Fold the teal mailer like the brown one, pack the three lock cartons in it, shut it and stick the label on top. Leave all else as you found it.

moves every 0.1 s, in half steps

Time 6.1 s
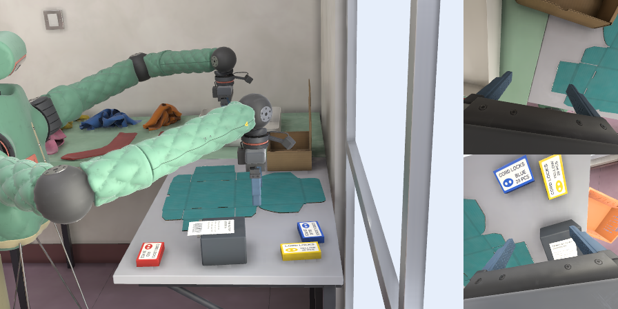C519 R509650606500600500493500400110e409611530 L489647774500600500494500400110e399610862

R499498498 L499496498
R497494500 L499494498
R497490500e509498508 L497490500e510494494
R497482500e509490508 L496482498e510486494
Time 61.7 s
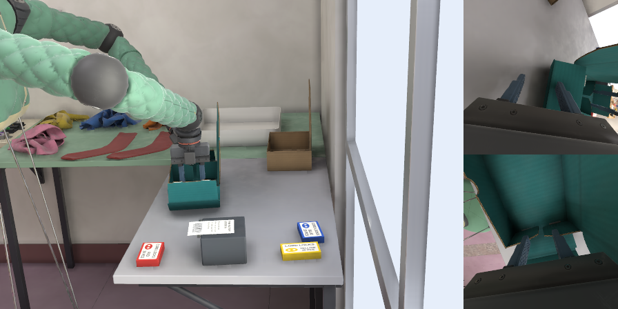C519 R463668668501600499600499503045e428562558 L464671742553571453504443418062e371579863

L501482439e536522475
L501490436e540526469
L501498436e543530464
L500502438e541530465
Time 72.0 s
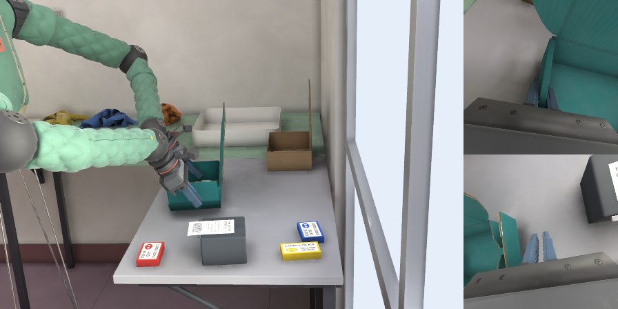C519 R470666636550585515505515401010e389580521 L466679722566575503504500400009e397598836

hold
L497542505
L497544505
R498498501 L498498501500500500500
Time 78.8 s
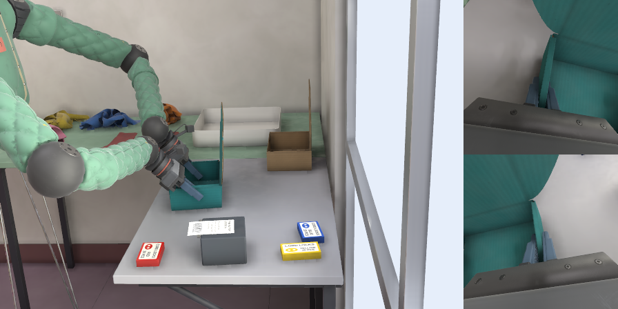C519 R469675667571571503505500400009e402604546 L465680723562579503505500400009e398598836

hold
hold
hold
hold
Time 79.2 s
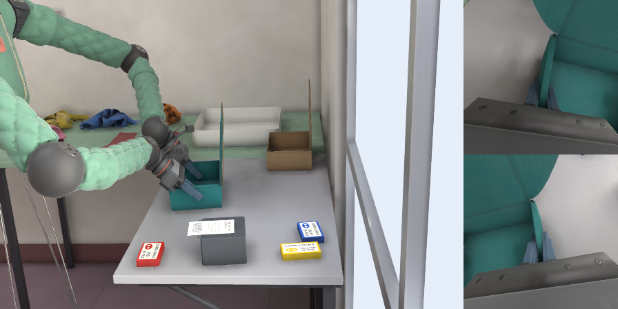C519 R469675667571571503504500400008e402604546 L465680723562579503505500400009e398598836

hold
hold
R497506503
R497514503500500500507e505504509
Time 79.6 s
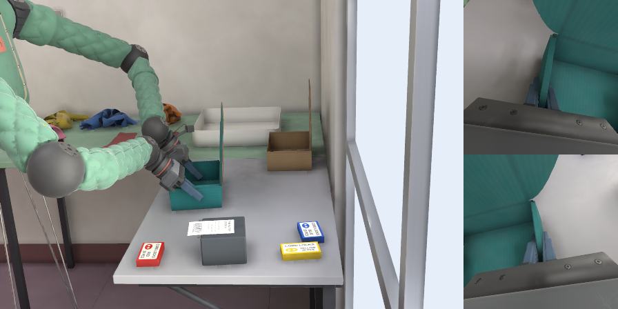C519 R469675667571571503504500400008e402604546 L465680723562579503505500400009e398598836

R497520503
R497528503
R497536503
R498532501
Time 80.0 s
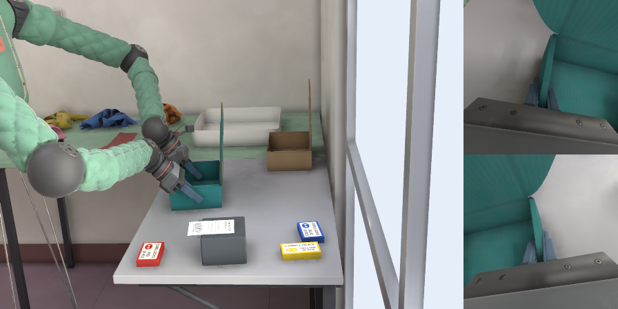C519 R469677666570571503504500400009e402605547 L465680723562579503505500400009e398597836

R500534503
R500536503
R501538502
R503540503
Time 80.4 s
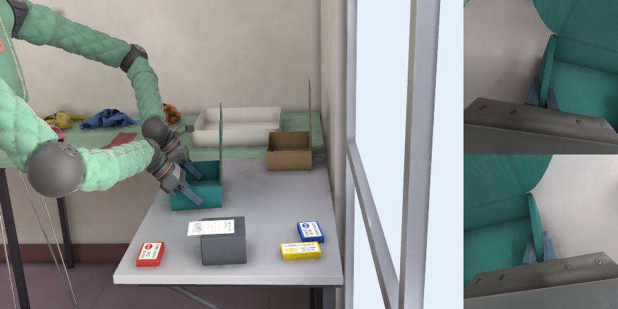C519 R468678667568574502504499400010e403605548 L465680723562579503505500400009e398597836

hold
hold
hold
hold
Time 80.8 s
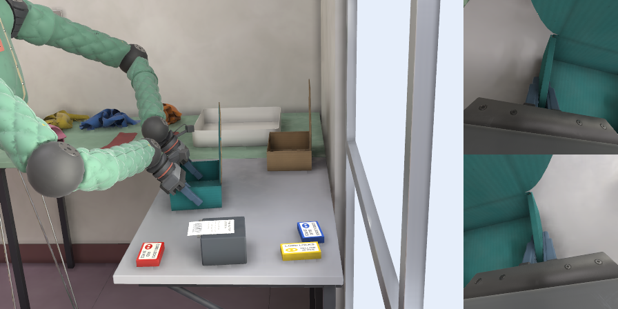C519 R468679667566575502504500400009e403605548 L465680723562579503505500400009e398598836

hold
R500516503501500486525e494514505 L496504501500500484525
R496498501e494508500 L494492502500500479500
R491480502e493504495 L491476502499500474500
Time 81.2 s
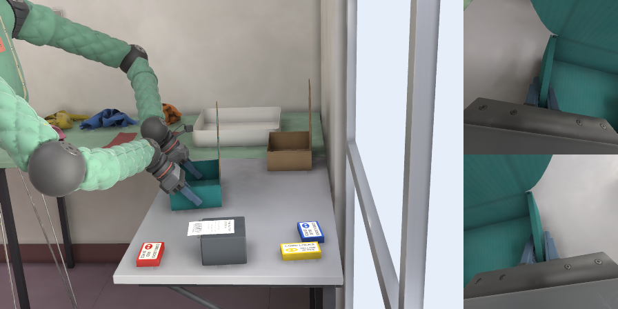C519 R468678667567574503505500400026e403604547 L465679723564577503505500400010e397598836

R488466502e496498495 L488464502501500473500
R490470501 L490468501500500479500
R492484499
hold
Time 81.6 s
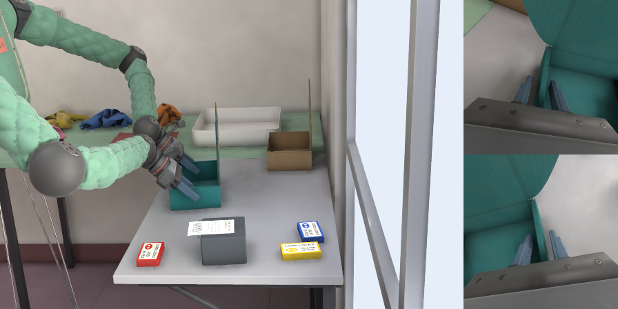C519 R466674667570571503504500400034e402604546 L464674723572569503505499400034e395599838

hold
hold
hold
hold
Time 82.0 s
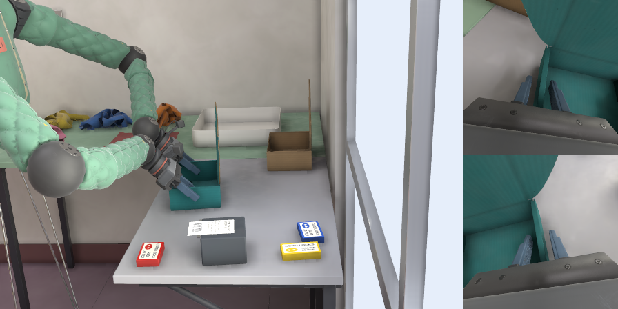C519 R466674667571571503504500400034e402604546 L464674723573568503505499400034e395599838

hold
hold
R490476498494486505500 L492488499
R481450495489474512500 L486474499
R471430493488470513500e517430470 L482464497
